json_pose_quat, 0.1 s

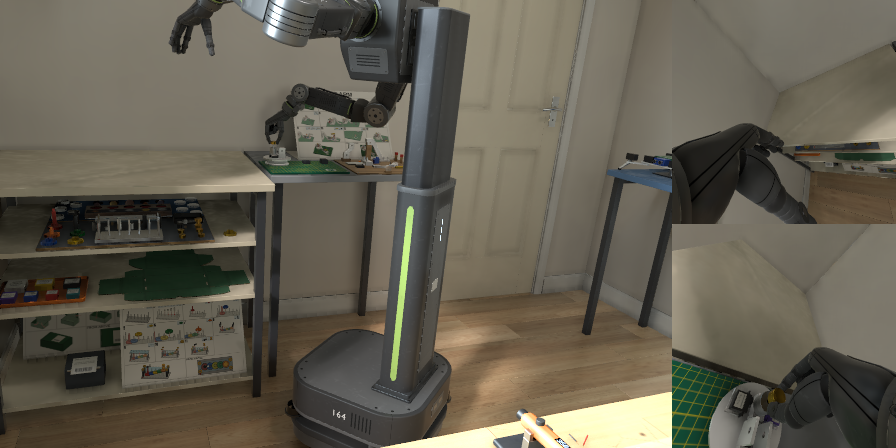R 565 -188 892, 1 -1 -100, 90 44 1, 7, tips 14 26 104, 13 52 106, 6 38 53, -9 36 47, -18 35 43. L 380 402 1195, 0 0 -100, -100 0 0, 81, tips 13 10 103, 18 -89 104, 3 -90 105, -11 -90 102, -24 -88 86. Base. Camera -635 1472 1205, 46 -84 -29, -86 -50 6
{"right": {"position": [0.565, -0.188, 0.892], "rotation": [0.006, 0.529, 0.849, 0.001], "gripper": 0.007, "thumb": [0.014, 0.026, 0.104], "index": [0.013, 0.052, 0.106], "middle": [0.006, 0.038, 0.053], "ring": [-0.009, 0.036, 0.047], "little": [-0.018, 0.035, 0.043]}, "left": {"position": [0.380, 0.402, 1.195], "rotation": [0.002, 0.707, -0.708, 0.000], "gripper": 0.081, "thumb": [0.013, 0.010, 0.103], "index": [0.018, -0.089, 0.104], "middle": [0.003, -0.090, 0.105], "ring": [-0.011, -0.090, 0.102], "little": [-0.024, -0.088, 0.086]}, "base": [0.000, 0.000, 0.000]}

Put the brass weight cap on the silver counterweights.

{"right": {"position": [0.565, -0.188, 0.888], "rotation": [0.013, 0.533, 0.846, 0.002], "gripper": 0.000, "thumb": [0.015, 0.037, 0.101], "index": [0.015, 0.041, 0.102], "ring": [-0.009, 0.036, 0.046]}}
